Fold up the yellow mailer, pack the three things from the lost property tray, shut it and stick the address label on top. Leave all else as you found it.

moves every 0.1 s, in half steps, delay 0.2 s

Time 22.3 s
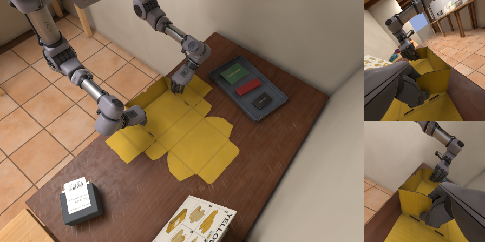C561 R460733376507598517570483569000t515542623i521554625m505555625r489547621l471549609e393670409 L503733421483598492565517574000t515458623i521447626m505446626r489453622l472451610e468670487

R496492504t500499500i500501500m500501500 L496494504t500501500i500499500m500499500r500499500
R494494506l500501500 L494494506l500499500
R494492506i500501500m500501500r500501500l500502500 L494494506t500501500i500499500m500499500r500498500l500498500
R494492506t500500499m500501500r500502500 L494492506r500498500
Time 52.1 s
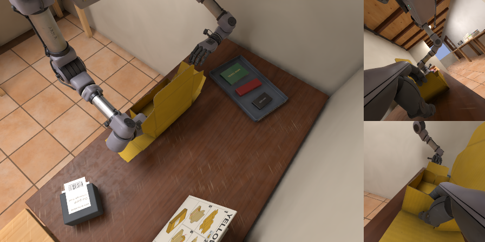C561 R461739375491591539571478567000t516543624i521556626m505556626r488555620l471551610e404672395 L527721454456573448547568556055t515488625i524418625m505418625r486418622l465418609e510652524

L492518492
L475548473498500502500
L461552454496500504500
L453526445
Rr500501501 L449502445498500500500
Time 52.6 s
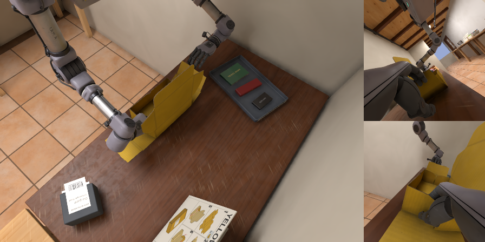C561 R461739375491592539570478567000t516542624i521555626m505556626r489555620l471551610e404672395 L524726451456572447546569556055t515488625i524418625m505418625r486418622l465418609e507656519

L445492443
R494518504504502504500 L449484445500500500500
R494516504 L455478449
R496514504 L457474453
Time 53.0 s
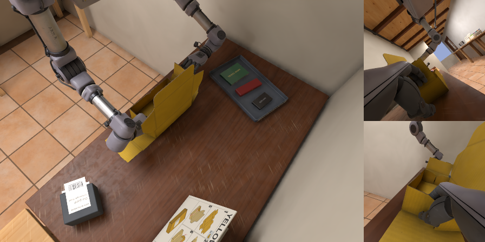C561 R461739375491591539570478567000t516543624i521556626m505556626r488555620l471551610e404672395 L513728438455571446546571554054t515488625i524419625m505418625r486418622l465418609e498662513

R496514504502500504500 L458472456502500498500
R496512504 L460480458506500494500i500496501
L459496454513500491500i501491502m500493502
R494512506 L464506458519500485500i501488502m500492502
